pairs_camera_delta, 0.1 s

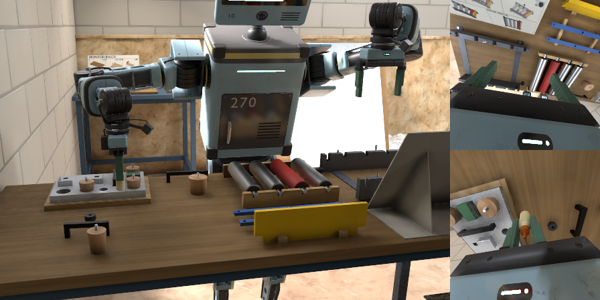R -295 69 1259, -1 96 27, 21 26 -94, 23. L 436 -165 1274, 0 96 27, -98 5 -19, 110. Base. Camera 1363, 1 -96 -27

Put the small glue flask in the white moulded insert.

R: position x=-38 y=-8 z=+34 rotation rx=+0.2 ry=+0.0 rz=-0.1 grip=-6 | L: position x=+0 y=+0 z=+0
